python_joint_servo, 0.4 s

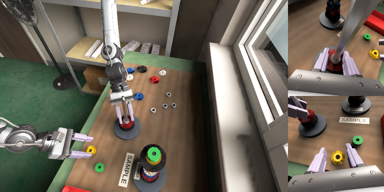R joints 3 38 -91 76 40 -7 -136, 250 -159 59, 66 38 -65, 50 -86 0, 53. L joints 8 25 -73 75 8 -8 -154, 339 -3 86, 49 -59 -64, -77 -64 0, 38. Torso joints 725. Base. Camera 516 -263 615, -23 60 -77, 92 38 2
right.servo_j([0.051, 0.655, -1.593, 1.327, 0.704, -0.126, -2.365])
right.gripper.move(0.053)
left.servo_j([0.143, 0.428, -1.279, 1.302, 0.143, -0.146, -2.690])
left.gripper.move(0.038)
torso.move(0.725)
base.move(0.000, 0.000, 0.000)

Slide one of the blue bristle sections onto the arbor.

left.servo_j([0.125, 0.492, -1.279, 1.374, 0.148, -0.154, -2.686])
